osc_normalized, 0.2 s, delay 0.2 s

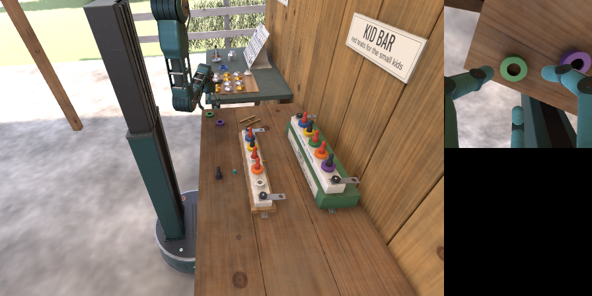R 183 300 77, 0 -1 -100, -11 -99 1, 70, tips 0 -43 152, 37 21 152, -37 22 152. Base. Camera 155 -908 747, 5 77 -64, 99 -11 -5

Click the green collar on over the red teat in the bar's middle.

[-0.002, 0.000, -0.010, 0.000, 0.000, 0.000, 0.05, 0.000, 0.000, 0.000, 0.000, 0.000, 0.000, 0.000, 0.000, 0.000, 0.000, 0.000, 0.000]
